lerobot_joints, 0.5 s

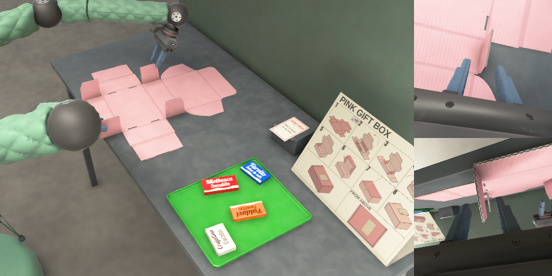R joints 115 33 -129 141 -154 84 -58, 645 -88 63, 87 1 -50, -1 100 0, 40. L joints 95 18 -99 48 114 -113 32, 954 165 91, -50 0 -87, 0 100 0, 40. Torso joints 503. Base. Camera 437 -1348 1077, 33 67 -66, 90 -45 -1
{"right_j1.pos": 115.3, "right_j2.pos": 33.2, "right_j3.pos": -128.5, "right_j4.pos": 140.7, "right_j5.pos": -154.2, "right_j6.pos": 83.7, "right_j7.pos": -57.6, "right_grip.pos": 37, "left_j1.pos": 95.4, "left_j2.pos": 18.4, "left_j3.pos": -99.2, "left_j4.pos": 48.5, "left_j5.pos": 113.9, "left_j6.pos": -113.0, "left_j7.pos": 32.5, "left_grip.pos": 37, "t1.pos": 503.4, "forward.pos": 0.0, "left.pos": 0.0, "turn_left.pos": 0.0}

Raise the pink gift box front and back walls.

{"right_j1.pos": 114.3, "right_j2.pos": 32.9, "right_j3.pos": -128.9, "right_j4.pos": 138.1, "right_j5.pos": -154.9, "right_j6.pos": 82.0, "right_j7.pos": -58.5, "right_grip.pos": 0, "left_j1.pos": 93.5, "left_j2.pos": 21.3, "left_j3.pos": -98.5, "left_j4.pos": 54.5, "left_j5.pos": 113.6, "left_j6.pos": -110.5, "left_j7.pos": 35.3, "left_grip.pos": 0, "t1.pos": 503.4, "forward.pos": -0.1, "left.pos": 0.0, "turn_left.pos": 0.0}
